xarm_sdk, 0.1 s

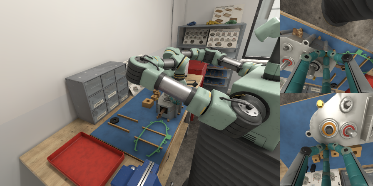R 543 -22 133, 0 0 -100, 31 95 0, 7, tips 0 -11 147, 10 6 147, -10 6 147. L 371 89 133, 0 0 -100, -97 25 0, 7, tips 0 11 147, 10 -6 147, -10 -6 147. Base. Camera -47 655 567, 72 -51 -47, -60 -80 -6
right.set_servo_cartesian([542.7, -22.2, 132.7, 180.0, -0.1, 161.7])
right.set_gripper_position(43)
right.move_thumb(0.0, -10.7, 147.2)
right.move_index(10.5, 6.5, 147.4)
right.move_middle(-10.3, 5.6, 146.9)
left.set_servo_cartesian([371.3, 89.2, 133.5, 179.8, 0.2, -104.6])
left.set_gripper_position(41)
left.move_thumb(0.0, 10.9, 146.8)
left.move_index(10.0, -5.7, 146.7)
left.move_middle(-10.2, -5.9, 146.5)
base.move(0.0, 0.0, 0.0)

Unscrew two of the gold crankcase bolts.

right.set_servo_cartesian([542.7, -21.9, 132.4, 179.6, 0.1, 198.2])
right.set_gripper_position(0)
right.move_thumb(0.0, -4.7, 144.2)
right.move_index(4.1, 1.7, 143.8)
right.move_middle(-4.3, 2.6, 143.9)
left.set_servo_cartesian([371.1, 89.3, 134.4, 180.1, -0.1, -67.1])
left.set_gripper_position(0)
left.move_thumb(0.0, 5.3, 144.2)
left.move_index(4.9, -2.5, 144.0)
left.move_middle(-5.2, -1.9, 143.5)
base.move(0.0, -0.1, 0.0)
